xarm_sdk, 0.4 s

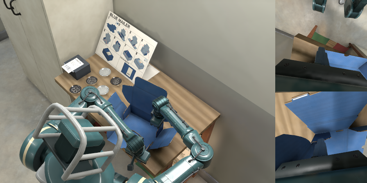R 513 -95 83, 11 1 -99, -99 5 -11, 0. L 317 -87 33, 18 -1 -98, 7 100 0, 0. Base. Camera -268 -408 1340, 56 32 -76, 49 -87 0
right.set_servo_cartesian([513.3, -95.1, 82.8, -173.6, 0.7, -92.9])
right.set_gripper_position(0)
left.set_servo_cartesian([317.5, -87.4, 32.7, -179.9, 10.1, 176.2])
left.set_gripper_position(0)
base.move(0.0, 0.0, 0.0)

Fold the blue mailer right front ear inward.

right.set_servo_cartesian([509.3, -95.2, 70.9, -175.3, 0.6, -92.8])
left.set_servo_cartesian([334.7, -88.9, 50.6, -179.8, 17.5, 176.2])
left.set_gripper_position(2)
base.move(0.0, 0.1, 0.0)
